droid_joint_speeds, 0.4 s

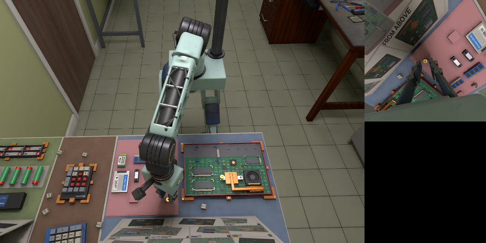R joints -1 47 -20 61 15 74 13, 653 -100 900, 1 0 -100, -51 -86 -1, 25. Torso joints 246. Base. Camera 922 -45 1648, -60 0 -80, 2 100 -2

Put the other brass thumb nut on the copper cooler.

[0.00, 0.04, 0.01, 0.00, 0.00, -0.02, 0.00, 0.82, 0.000, 0.000, 0.000, 0.000]
